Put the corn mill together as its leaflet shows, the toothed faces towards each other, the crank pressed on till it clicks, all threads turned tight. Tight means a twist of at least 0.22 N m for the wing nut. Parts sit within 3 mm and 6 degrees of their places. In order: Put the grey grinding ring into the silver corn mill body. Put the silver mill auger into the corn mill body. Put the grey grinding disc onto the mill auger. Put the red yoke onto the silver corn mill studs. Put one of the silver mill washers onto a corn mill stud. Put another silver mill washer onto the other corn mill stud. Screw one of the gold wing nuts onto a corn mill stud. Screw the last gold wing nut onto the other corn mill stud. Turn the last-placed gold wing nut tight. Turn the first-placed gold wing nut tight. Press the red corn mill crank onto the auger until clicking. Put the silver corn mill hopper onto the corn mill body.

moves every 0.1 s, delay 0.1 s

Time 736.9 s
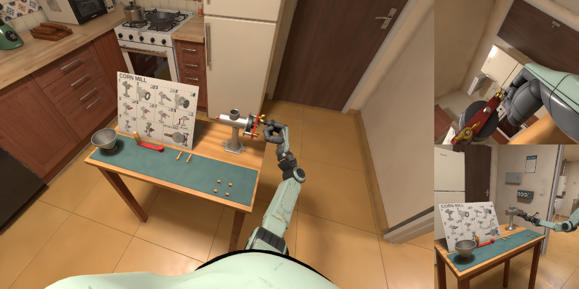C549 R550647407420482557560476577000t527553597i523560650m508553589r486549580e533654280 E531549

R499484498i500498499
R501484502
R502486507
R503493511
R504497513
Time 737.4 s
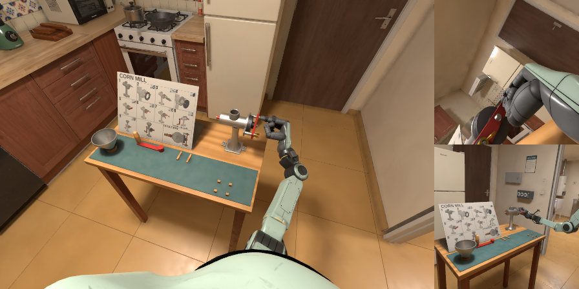C549 R550640408420481556559475577000t527552597i524555648m508553589r486549580e534653282 E531549

R504501514
R504507512
R503511509i500503501
R502513506
R500515501i499504501
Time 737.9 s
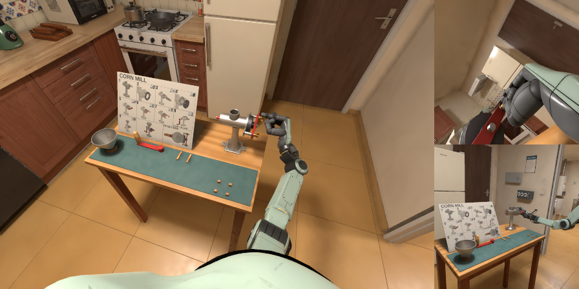C549 R552642414419481556559475577000t527552597i524556648m508553589r486549580e537649288 E531549

R499515497i499504501
R498511494
R498507492i499503501
R498504494
hold
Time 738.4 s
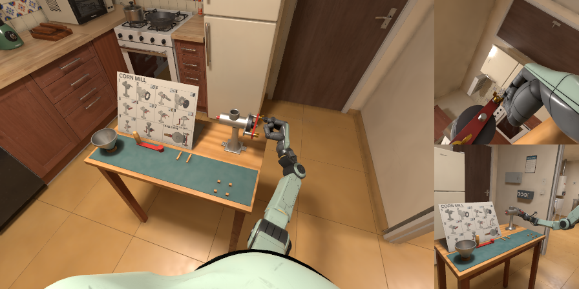C549 R551648412420481557560476577000t527553597i523560650m508553589r486549580e536650286 E531549

Ri500498499
hold
Ri500498499
R500499499498500500500i500498499
R500499497497500501500i500497499
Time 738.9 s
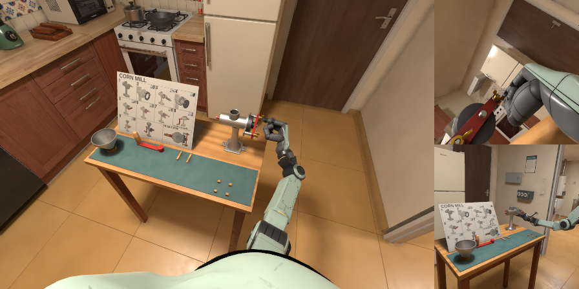C549 R551648412420482557559476577000t527553597i523561650m508553589r486549580e536650286 E531549

R499499495495500502500
R498499494494500502500i501496499
R498498494494500502500i501495499
R498497494493500503500
R498496494493500503500
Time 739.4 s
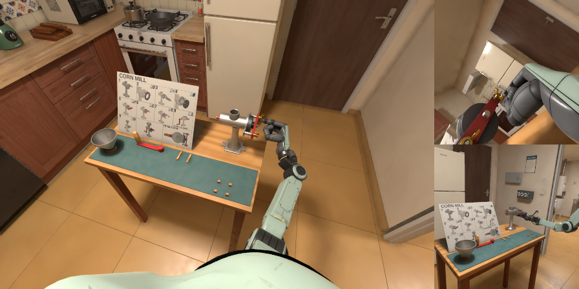C549 R550648409420485558560486579000t527553597i523561650m508553589r486549580e532654280 E531549

R498495494493500502500i501494498
R498495495494499502500i501493498
R498494495494499502500i501492497
R498493496493500502500
R499492496493500502500
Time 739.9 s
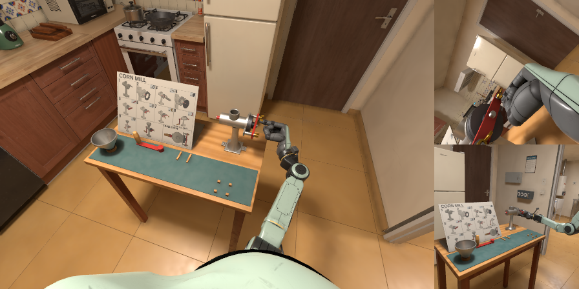C549 R549646407420490560560500580000t527553596i523556648m508553589r486549580e530657275 E531549

R499493497494500502500
R500493498493500502500
R500493499493500502500
R500494500495500502500
R500496500496500502500
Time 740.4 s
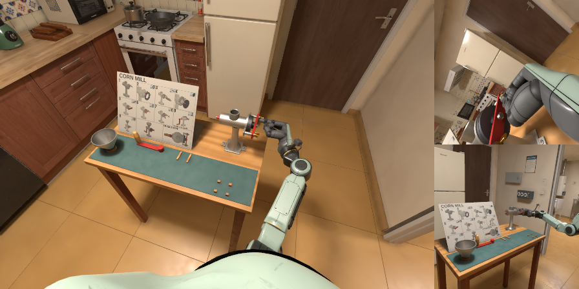C549 R549643406421494561560513579000t527552597i524555648m508553589r486549580e530657275 E531549

R500497500i500499500
hold
hold
Ri500502501
hold
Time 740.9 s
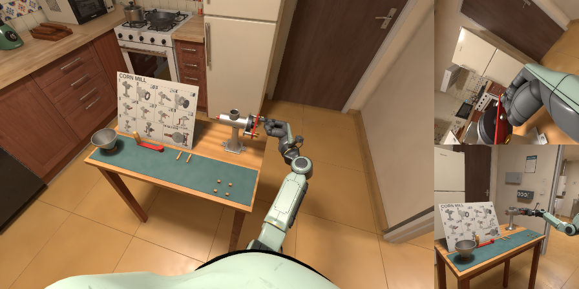C549 R549642406421495561560516579000t527553597i524554648m508553589r486549580e530657275 E531549

R500500501501500499500i499503501
R500500501504500498500
R500500501508500497500i499503501
R500501501512500496500
R500502500515500496500i499503501
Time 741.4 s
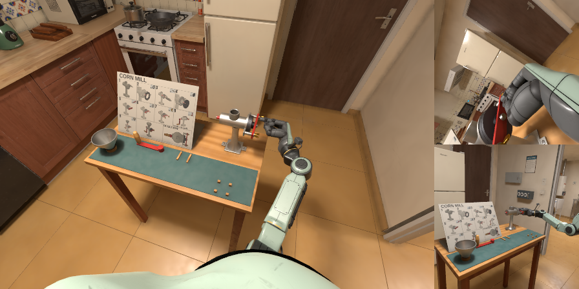C549 R549642406421492560560507580000t527553597i523556649m508553589r486549580e530657275 E531549

R500502500516500495500
R500500501516500495500
R500499502516500495500
R501498503511500497500
R502497504503500499500
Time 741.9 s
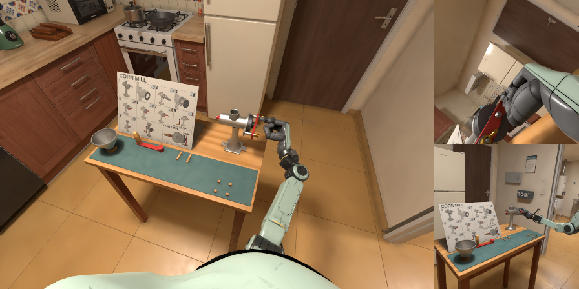C549 R549642406419482557559478577000t527553597i523557649m508553589r486549580e532654280 E531549

R502497505499500500500
R502497505497500501500
R501497505497500501500
R501496505497501501500i499505501
R502496506497501501500
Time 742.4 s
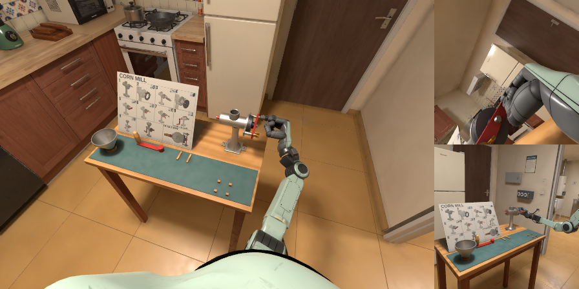C549 R550640409420483557559480578000t527553597i524555648m508553589r486549580e533654281 E531549

R502498506496500501500i499505502
R502501506494500502500
R501502505493500502500i499505502
R501503505493500502500i499504501
R501503505492500502500
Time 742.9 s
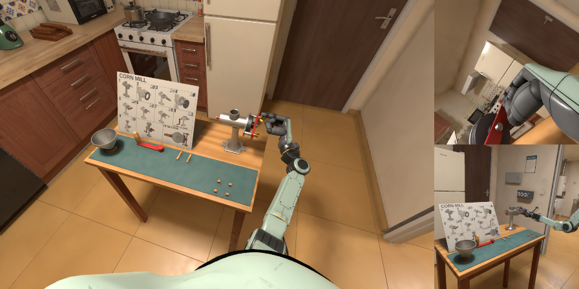C549 R551640412420486559560490579000t527553597i523558649m508553589r486549580e533653282 E531549

R501504504492500502500i499503501
R501505503492500503500
R501505503492500503500
R501505502493500502500
R501506501493500502500
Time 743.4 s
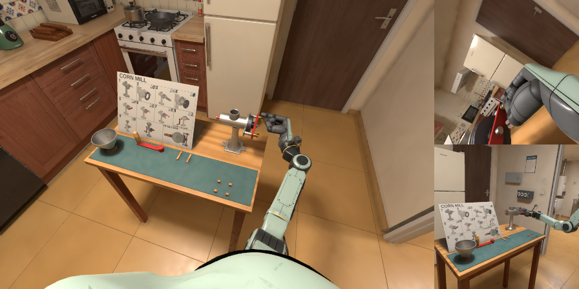C549 R551642414421491560560505580000t527553597i523559649m508553589r486549580e533653282 E531549

R501506501492500502500
R500505501493500502500
R499504500495500501500i499500500
Ri500499500
R500501500499500500500i500498499
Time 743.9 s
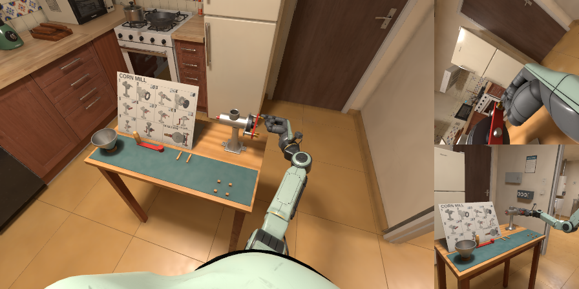C549 R551645414421495561560516579000t527553597i523561650m508553589r486549580e533653281 E531549

Ri500498499
hold
Ri499502501
Ri499503501
Ri500501500
R500499500502500500500i501496499
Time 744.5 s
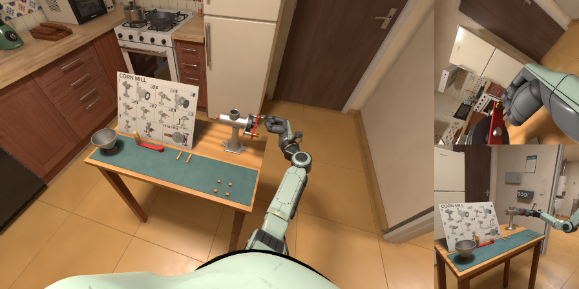C549 R551645414421495561560516579000t527553597i522562650m508553589r486549580e533653281 E531549

R500499500505500499500
R500500501508500497500
R500501501512500496500i500497499
R500501501515500495500
R500501502516500495500
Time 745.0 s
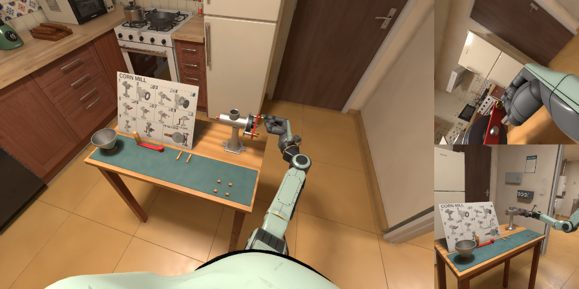C549 R551645414420490560560501580000t527553597i523559649m508553589r486549580e534652283 E531549

R500502502516500495500i500498499
R501503501516500495500
R501504498511500497500
R500503496i499500500
R498503495499500500500i500501500
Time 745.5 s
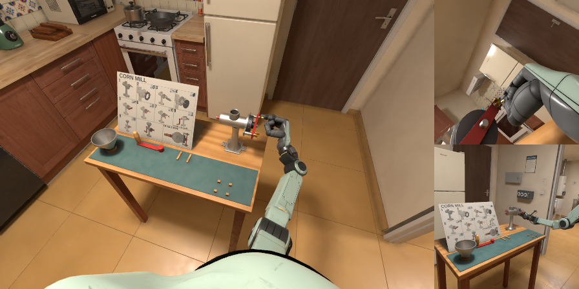C549 R552646414419481556559476577000t527553597i523558649m508553589r486549580e537649288 E531549

R498503495497500501500
R498504495497500501500i501496499
R499503495497500501500
R499503494i501493498
R498503494498500501500
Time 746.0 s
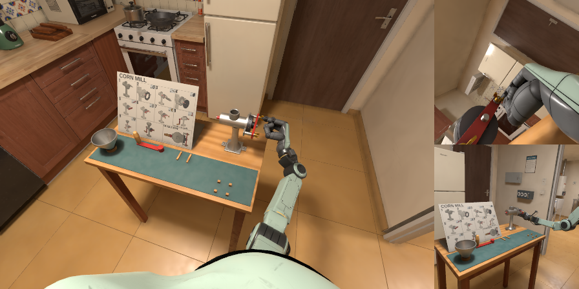C549 R551647412420483557560481578000t527553597i523561650m508553589r486549580e535652284 E531549

R497502494496500501500i501493497
R497499494494500501500i501493497
R498497494494500502500
R498496494494500502500
R498495493494500502500i501491497
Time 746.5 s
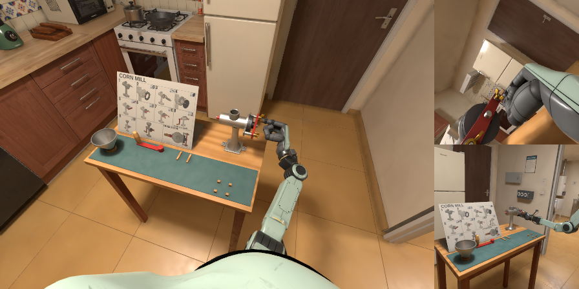C549 R550647409420486559560490579000t527553597i522562650m508553589r486549580e532655278 E531549

R498493493493499503500
R498492494493499503500
R498491495494500502500
R498490495494500502500
R499488495494500502500i502487495
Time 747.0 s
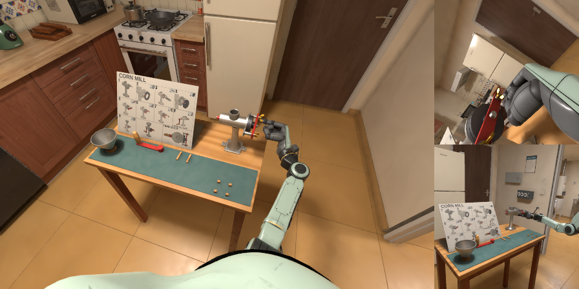C549 R549646407421491561560504580000t527553597i522565651m508553589r486549580e530657274 E531549

R499486496495500502500i502486495
R499485497495500502500i503484494
R500484497496500502500i503482493
R500484497498500501500i503480493
hold
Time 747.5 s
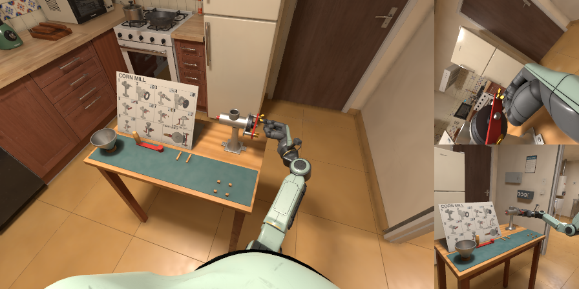C549 R549645406421496562560517578000t527553597i522564651m508553589r486549580e529657273 E531549

Ri503481493
Ri504481492
Ri504481492
R499486497i503483493
R499483498i498484493
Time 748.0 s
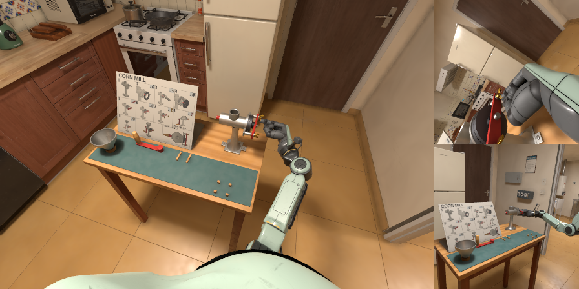C549 R549647405421498562560519577000t527553597i529560650m508553589r486549580e529657273 E531549

R498496495501500500500i497483492
Ri502484493
Ri503484493
Ri499501501
R501501501i499505502
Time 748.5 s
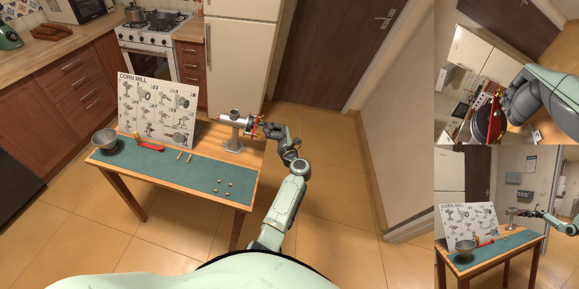C549 R549647406421498562560518577000t527552597i525547645m508553589r486549580e530658274 E531549

Ri499504502
Ri499503501
R501499502499500500500i500503501
R504502504498500500500i499504501
R508503504498500501500
